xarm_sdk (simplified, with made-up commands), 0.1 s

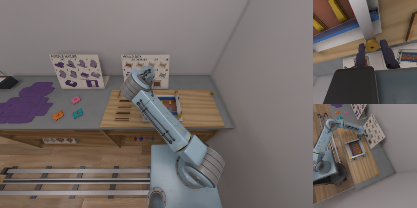R 618 245 93, 0 0 -100, 13 99 0, 33. Base. Head 0 54. Camera 13 185 741, 59 0 -81, 0 -100 0
arm.set_servo_cartesian([617.6, 244.6, 93.0, -179.9, 0.0, 172.7])
arm.set_gripper_position(393)
base.move(0.0, 0.0, 0.0)
head.move(-0.2, 54.0)

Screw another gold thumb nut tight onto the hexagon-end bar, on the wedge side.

arm.set_servo_cartesian([625.1, 244.6, 92.6, -180.2, 0.0, 200.7])
base.move(0.0, 0.1, 0.0)
